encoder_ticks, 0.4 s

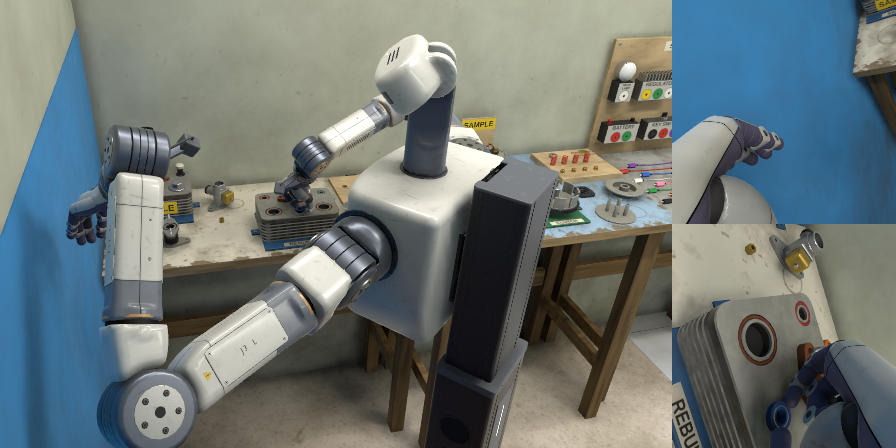R joints 98 47 -111 123 53 -89 82, 490 -235 80, -14 -31 -94, 98 -17 -9, 9, tips 17 30 106, 18 63 108, 7 44 65, -10 42 57, -22 41 52. L joints 24 81 27 127 92 -106 32, 365 388 340, 0 0 -100, -100 4 0, 96, tips 15 12 123, 21 -106 124, 4 -106 125, -13 -107 122, -28 -104 102. Torso joints 654. Base. Camera -361 863 879, 48 -71 -52, -82 -58 3
3167,2588,788,3444,2654,1032,2980,9,17,30,106,18,63,108,7,44,65,-10,42,57,-22,41,52,2325,2967,2355,3489,3100,845,2414,96,15,12,123,21,-106,124,4,-106,125,-13,-107,122,-28,-104,102,654,0,0,2048

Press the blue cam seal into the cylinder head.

3163,2589,786,3441,2650,1036,2978,0,17,32,104,18,59,107,7,44,65,-10,43,57,-22,41,52,2325,2971,2351,3487,3101,850,2414,96,15,12,123,21,-106,124,4,-106,125,-13,-107,122,-28,-104,102,653,0,0,2048
